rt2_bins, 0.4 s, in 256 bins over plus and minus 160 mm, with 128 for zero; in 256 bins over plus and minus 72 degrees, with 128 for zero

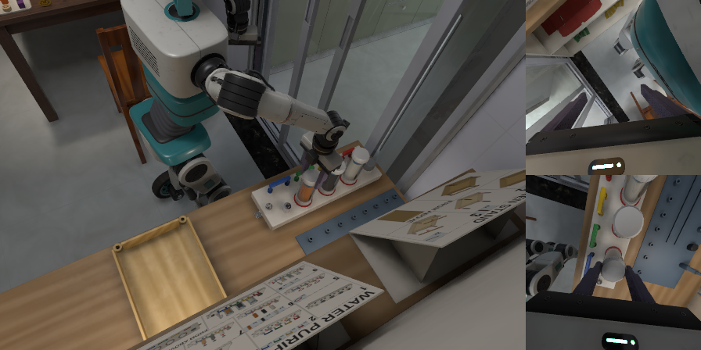R 191 -533 185, 0 0 -100, -1 -100 0, 57. L 241 -39 228, 0 0 -100, -84 54 -1, 128. Base. Camera -366 -873 1164, 37 37 -85, 80 -60 9

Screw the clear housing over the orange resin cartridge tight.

0 128 128 128 128 128 127 119 128 128 128 128 128 128 0 128 128 128
